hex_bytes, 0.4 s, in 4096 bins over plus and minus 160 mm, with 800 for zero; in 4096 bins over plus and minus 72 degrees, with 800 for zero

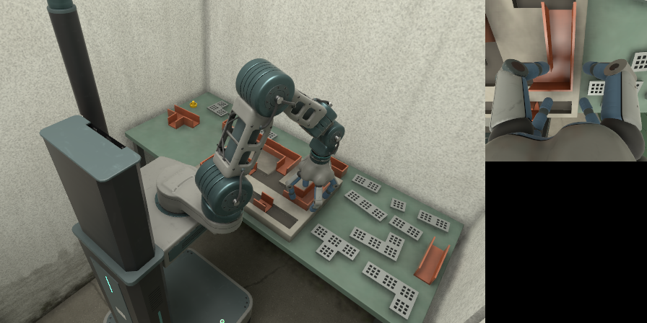R 265 772 731, 1 100 1, 7 1 -100, 87, tips 0 -53 158, 53 0 158, 0 53 157, -53 0 158. Base. Camera 857, 4 66 75, 100 -6 0

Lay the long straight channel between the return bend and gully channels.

B6CA417E67EE8377FDB148008D380173D80080280074D8028C3800802800800800
